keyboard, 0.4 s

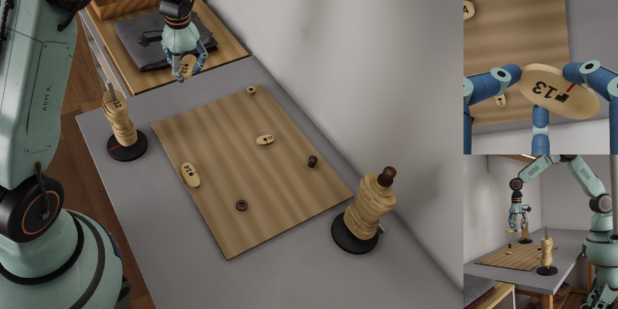R -109 724 826, 2 100 1, 21 -2 98, 46, tips 0 -29 147, 28 16 147, -27 16 147. Base. Camera 961, 2 80 60, 100 -2 0

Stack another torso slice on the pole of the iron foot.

> a57 r41 s28 q16 x15
